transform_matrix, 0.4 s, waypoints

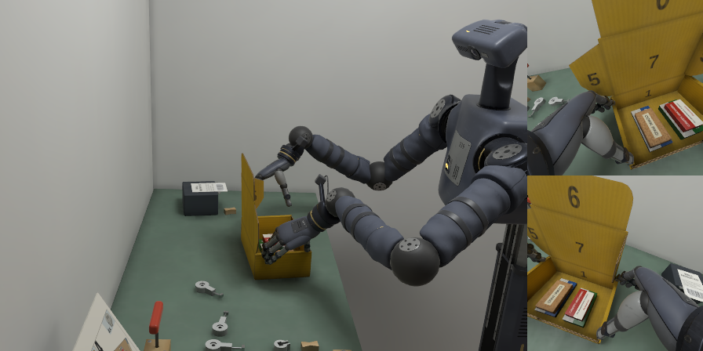R 576 -201 966, -7 43 -90, 99 14 -1, 95, tips 15 -8 124, 21 102 125, 4 102 125, -12 102 121, -27 100 104. L 538 37 935, 7 -43 -90, -98 -22 3, 96, tips 15 9 123, 21 -103 125, 4 -102 125, -12 -102 122, -28 -102 104. Base. Camera 646 1471 1678, -3 -94 -35, -100 1 4
right matrix: -0.117 0.990 -0.073 0.576 0.892 0.137 0.431 -0.201 0.437 -0.014 -0.899 0.966; gripper: 0.095; thumb: 0.015 -0.008 0.124; index: 0.021 0.102 0.125; middle: 0.004 0.102 0.125; ring: -0.012 0.102 0.121; little: -0.027 0.100 0.104
left matrix: 0.207 -0.976 0.067 0.538 -0.875 -0.215 -0.433 0.037 0.437 0.031 -0.899 0.935; gripper: 0.096; thumb: 0.015 0.009 0.123; index: 0.021 -0.103 0.125; middle: 0.004 -0.102 0.125; ring: -0.012 -0.102 0.122; little: -0.028 -0.102 0.104
base: 0.000 0.000 0.000

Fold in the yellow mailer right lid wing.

right matrix: -0.093 0.992 -0.089 0.578 0.902 0.122 0.414 -0.198 0.422 -0.041 -0.906 0.964; index: 0.021 0.103 0.125; middle: 0.004 0.102 0.126; little: -0.028 0.102 0.104
left matrix: 0.220 -0.974 0.054 0.538 -0.879 -0.222 -0.421 0.038 0.422 0.046 -0.905 0.921; gripper: 0.082; thumb: 0.011 0.003 0.124; index: 0.018 -0.108 0.122; little: -0.028 -0.102 0.103
